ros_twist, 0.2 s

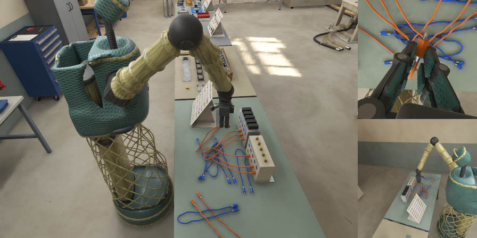R 625 -248 264, 5 -2 -100, -34 -94 0, 15. Base. Camera 307 -1196 1141, 4 76 -65, 99 -10 -5

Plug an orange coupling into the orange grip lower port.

twist: {linear: {x: 0.123, y: -0.163, z: -0.211}, angular: {x: -0.01, y: -0.01, z: 0.34}}
gripper: {position: 0.000}
cmd_vel: {linear: {x: 0.000, y: 0.000}, angular: {z: 0.00}}
